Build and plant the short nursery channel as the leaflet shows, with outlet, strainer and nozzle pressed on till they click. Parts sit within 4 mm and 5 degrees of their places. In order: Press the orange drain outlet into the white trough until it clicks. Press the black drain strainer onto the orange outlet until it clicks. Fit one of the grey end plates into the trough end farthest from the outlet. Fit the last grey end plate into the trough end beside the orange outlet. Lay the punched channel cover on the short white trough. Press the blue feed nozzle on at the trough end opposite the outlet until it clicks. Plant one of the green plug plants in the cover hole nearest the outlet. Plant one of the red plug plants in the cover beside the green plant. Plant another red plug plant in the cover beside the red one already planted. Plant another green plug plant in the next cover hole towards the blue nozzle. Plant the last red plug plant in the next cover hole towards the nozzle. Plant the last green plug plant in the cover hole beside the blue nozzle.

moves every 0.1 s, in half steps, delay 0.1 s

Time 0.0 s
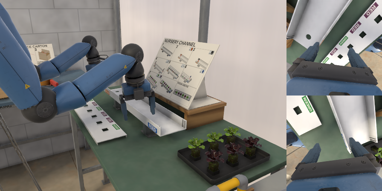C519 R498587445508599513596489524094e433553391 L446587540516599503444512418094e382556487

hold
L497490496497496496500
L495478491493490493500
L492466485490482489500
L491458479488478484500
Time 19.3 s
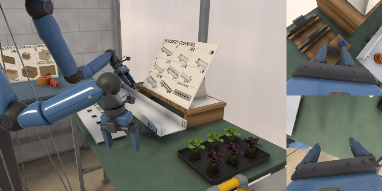C519 R484605419514599506592489461094e400572415 L485603598557576470455500411044e408572549

L498512500
L498506500
L500502500
hold
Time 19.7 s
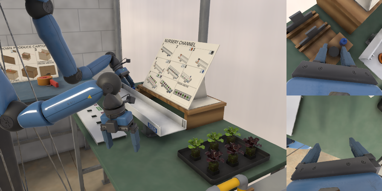C519 R484605419514599506592489461094e400572415 L484605598557576471455500411044e408572548

L500500500502500502460
L500500500502500500460
L500498498500500500460
hold
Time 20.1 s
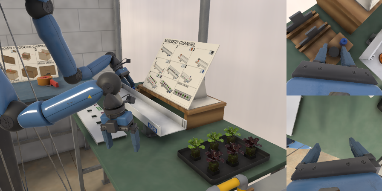C519 R484605419514599506592490461094e400572415 L484605598557577471455500411033e408572548

L500498500500500500467
hold
L500496500
L498476500
L497450496
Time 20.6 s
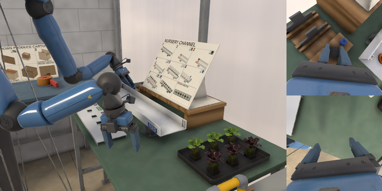C519 R484605419514599506592490461094e400572415 L484604598557577471455500411031e408572548

L491428483
L483418464
L471428440
L462446421
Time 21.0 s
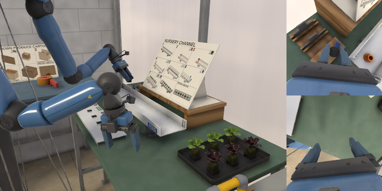C519 R484605419514599506592490461094e400572415 L482588592557577472455501411031e406573545

L457466409
L454482404
L456504407498500500500
L462522421
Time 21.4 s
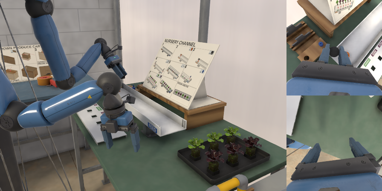C519 R484605419514599506592490461094e400572415 L472582573557577472455501411031e397577530

L474536449
L488542475
L497534492
L500520500
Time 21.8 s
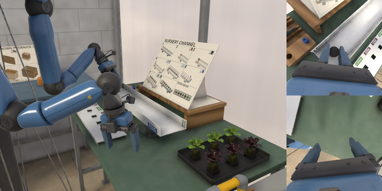C519 R484605419514599506592489461094e400572415 L467590563557577471455500411031e391578521

L500510500
hold
hold
hold
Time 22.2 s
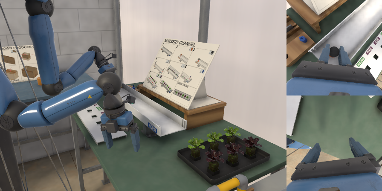C519 R484605419514599506592489461094e400572415 L467592563557577471455500411031e390578520

L500512500
L500526500
L500528500
L498524500
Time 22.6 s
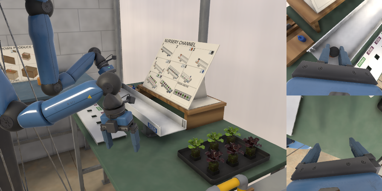C519 R484605419514599506592490461094e400572415 L467595563557577471455500411031e389578519

L498522500
L498524500
L500534500498500502500
L500542500
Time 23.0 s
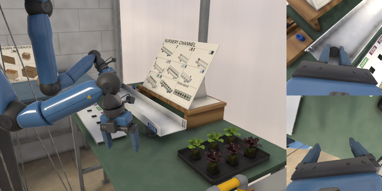C519 R484605419514599506592489461094e400571415 L467597563558576471455501411031e389578519

L500548500
L500550500
L500542500
L500532500
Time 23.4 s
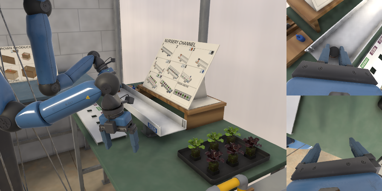C519 R483605418514599506591489461094e400572415 L467597563561574471455502411031e389578518

L500520500
L500510500
L500502500
L498498500
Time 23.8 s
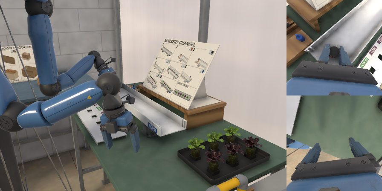C519 R484606419514599506592490461094e400572415 L467597563559575471455501411031e389578518

L498496500
hold
hold
L498498500500500500500
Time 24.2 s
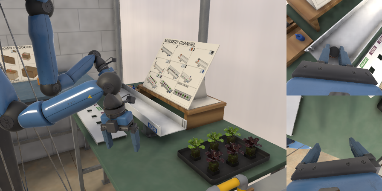C519 R484605419514599506592490461094e400572415 L467597563558576471455500411031e389578518

hold
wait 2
L500500500500500500500
hold
hold
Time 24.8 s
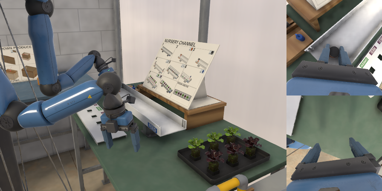C519 R484605419514599506592489461094e400572415 L467597563559576471455501411031e389578518

hold
L500500500500500500513
hold
hold
hold
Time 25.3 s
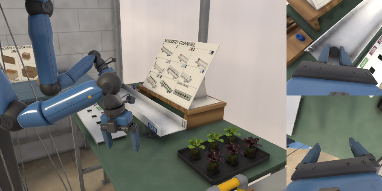C519 R484605419514599506592490461094e400572415 L467597563559576471455501411044e389578518

L500494500
L498474500500500502500
L500454502498500502514
L514452514498494502500
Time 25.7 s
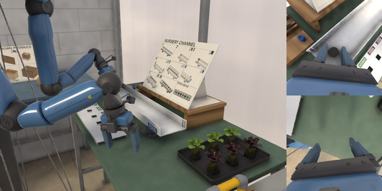C519 R484605419514599506592490461094e400572415 L467592563558576471455500411058e390578520

L531458532500484500500
L552470553500474498500
L567480571499468496500
L572486578499464496500
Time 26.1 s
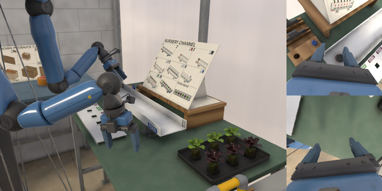C519 R484605419514599506592489461094e400572415 L478585574563576481472500404058e397577529

L574490578500462498500
L574494578500462498500
L572498578501462496500
L570500579501462496500
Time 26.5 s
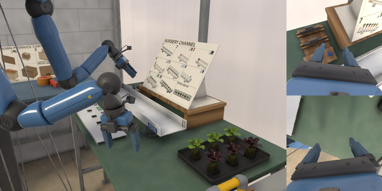C519 R484605419514599506592489461094e400572415 L495583591567574499500499400058e407575538

L570502581502462498500
L570506581502462498500
L570510579501462496500
L567514575501464496500
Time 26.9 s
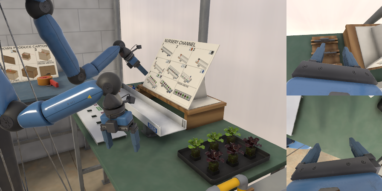C519 R484605419514599506592489461094e400572415 L511585608566573519528499404058e417570546

L558520568504468497500
L542528551504476499500
L524532529502484500500
L510526513
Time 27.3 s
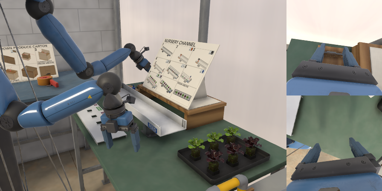C519 R484605419514599506592490461094e400572415 L521590619562572531545500411058e425566550

L501516504
L496510501
hold
L500502500
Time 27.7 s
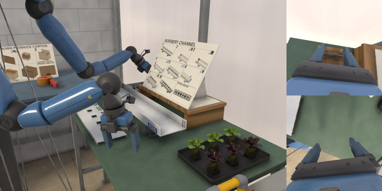C519 R484605419514599506592489461094e400572415 L521593620562572532546500411058e425566550

hold
hold
hold
L498514500
L498530502
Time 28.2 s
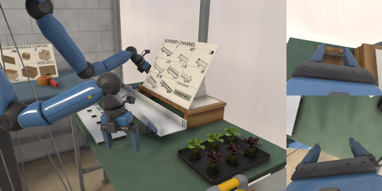C519 R484605419514599506592490461094e400572415 L521593620562572532546500411058e425566550

L498538502
L500538500
L500530498
L500518498
